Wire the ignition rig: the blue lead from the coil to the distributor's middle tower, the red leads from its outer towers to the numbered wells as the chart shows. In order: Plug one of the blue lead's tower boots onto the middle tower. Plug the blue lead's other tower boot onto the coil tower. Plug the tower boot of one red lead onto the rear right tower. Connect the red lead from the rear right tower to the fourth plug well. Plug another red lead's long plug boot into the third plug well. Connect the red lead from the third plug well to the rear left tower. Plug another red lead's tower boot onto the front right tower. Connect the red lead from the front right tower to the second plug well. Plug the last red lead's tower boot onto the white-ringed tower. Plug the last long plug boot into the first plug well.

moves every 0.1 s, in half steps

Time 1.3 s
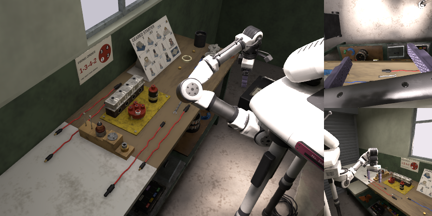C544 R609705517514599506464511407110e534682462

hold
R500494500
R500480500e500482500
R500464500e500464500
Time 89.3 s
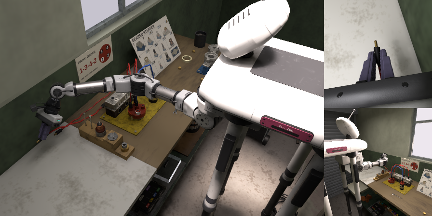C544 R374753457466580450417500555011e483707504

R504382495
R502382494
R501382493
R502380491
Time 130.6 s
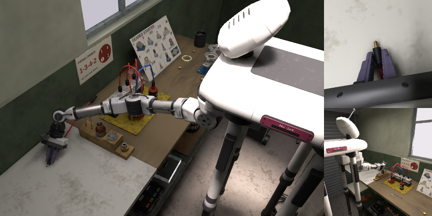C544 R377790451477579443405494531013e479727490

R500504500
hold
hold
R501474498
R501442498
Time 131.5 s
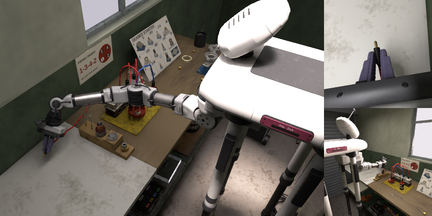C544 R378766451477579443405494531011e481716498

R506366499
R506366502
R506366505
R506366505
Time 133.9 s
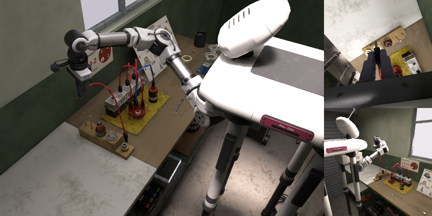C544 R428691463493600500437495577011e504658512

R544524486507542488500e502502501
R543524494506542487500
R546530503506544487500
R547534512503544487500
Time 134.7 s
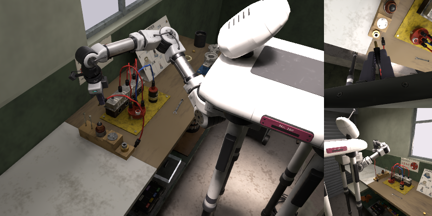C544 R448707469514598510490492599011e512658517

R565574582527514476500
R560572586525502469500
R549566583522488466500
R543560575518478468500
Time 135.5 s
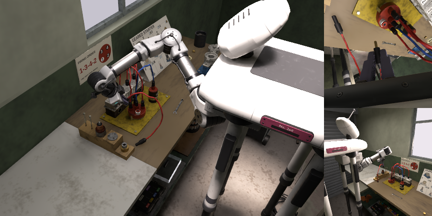C544 R467731498541581541466472590011e516663523

R524538550509462476500
R523536549507462475500
R521536545504462475500
R519534541503464477500
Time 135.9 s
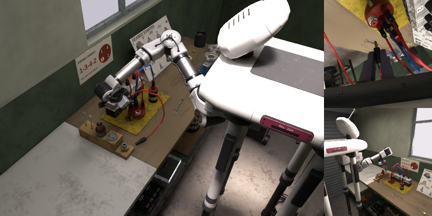C544 R472740510541570558436477573011e517665524

R519532538502462478500
R518532535500462477500
R517532534499462476500
R514532531497462478500
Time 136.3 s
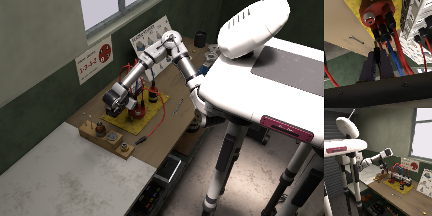C544 R476747518535563569416489553011e519667526

R512532527496466482500
R513532523497472485500
R509538520497482490500
R506542515
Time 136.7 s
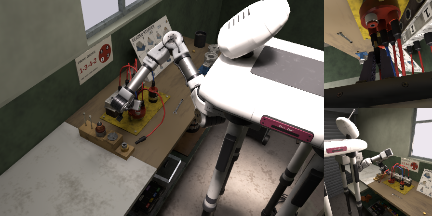C544 R478754523527561574406500534011e521668527

R504530508
hold
hold
hold
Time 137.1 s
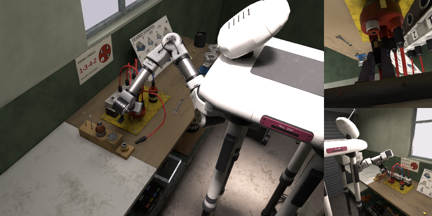C544 R479758524527561574406500534013e520670528

hold
hold
hold
hold
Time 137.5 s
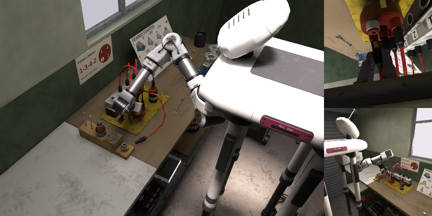C544 R479758524527561574406500534016e520670528

hold
hold
R500508500
R498518499499500502500
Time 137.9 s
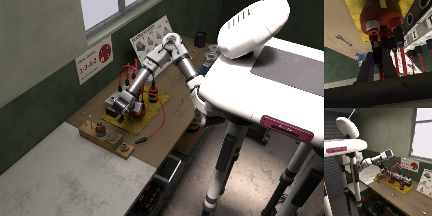C544 R479758524527561574406500534016e520671528

R498522499
R500520500
R500518500
R500516500
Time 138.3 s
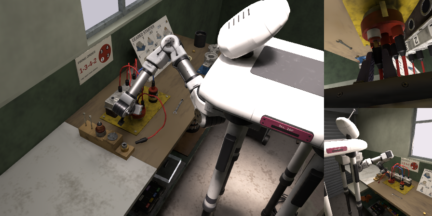C544 R478762524526562574406499534016e519674529

R500516500
R500520500
R500522500
R499522502
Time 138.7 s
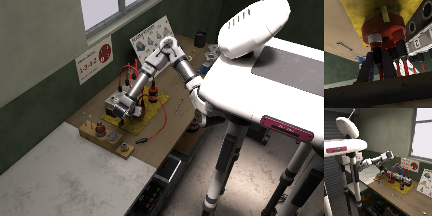C544 R478765524527561575406499534017e517675529

R500526503
R500530503
hold
hold
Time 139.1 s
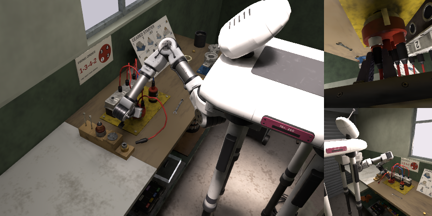C544 R478766524527560575406499534017e516677528

R500512503
R499502502
R499498502494500501500
R499496502
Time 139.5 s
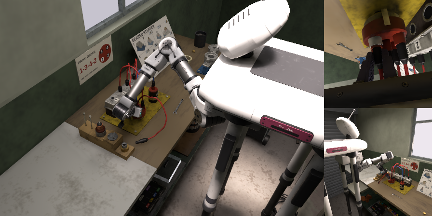C544 R478766524527561574406500534017e517676529

hold
hold
R500496500500500500510
hold
hold
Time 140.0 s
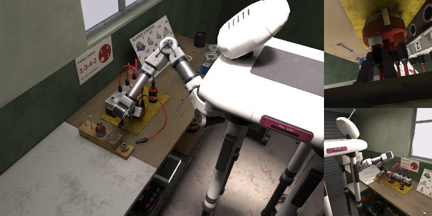C544 R478766524527562573406500534017e518676529

hold
hold
hold
R496494492
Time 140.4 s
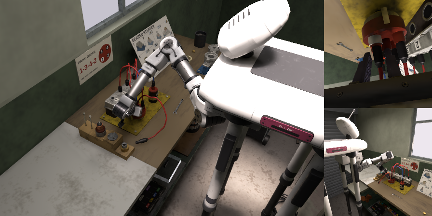C544 R478765524527562574406500534027e518675529

R491480475
R485460455
R480442441e478482483
R481426437497502508518
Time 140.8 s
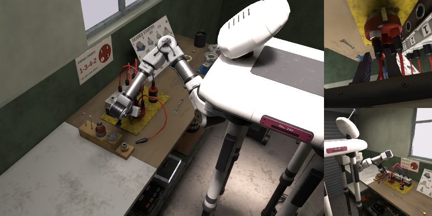C544 R476758516527562574406500534027e515673526

R486416440489506517500
R492412445482510526500
R495412448475514531500
R497422446470518535500
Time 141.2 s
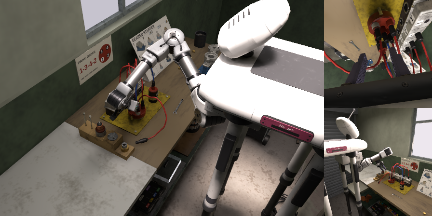C544 R474742505521572566408490539045e522663526

R495438445465520538500
R495462445462522539500
R497486449460526537500
R500510454459528536500
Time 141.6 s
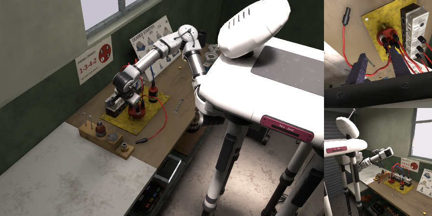C544 R473730492505592540422479558045e535662530

R505528461455528534500
R517546472455528531500e582586542
R528564484455528528500
R539576495456526524500
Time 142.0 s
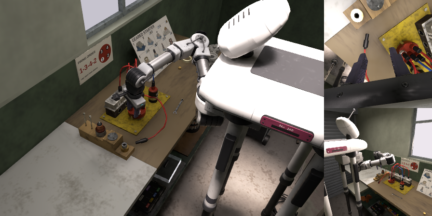C544 R476739486488599510440485579045e552678539

R549580509458524518500
R553584517462520516500
R555586521466518514500
R548584520470516509500
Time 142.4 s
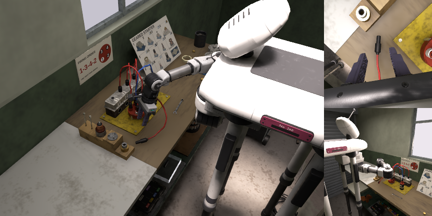C544 R485755488477597488453500588045e582702538

R538580517474514507500
R525570510481510505500
R510554503
R501534498
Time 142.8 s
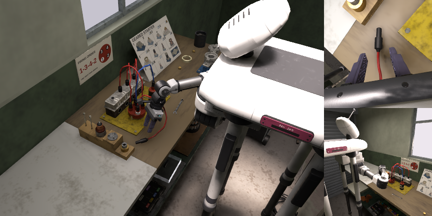C544 R492770491471592474461514591045e597715531

R500516500
R500504500
hold
R500500500
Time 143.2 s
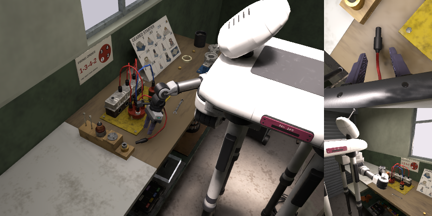C544 R492773491471592474461513591045e596715531

R498510499
R494526495
R487540490499500502500
R483546489
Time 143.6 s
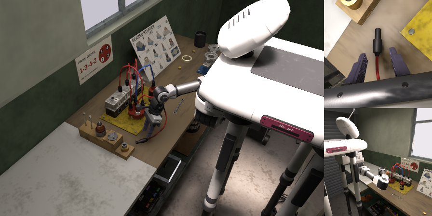C544 R490779490471592474461514591045e595718531

R484546488e480536499
R486540489
R490534490
R493526492
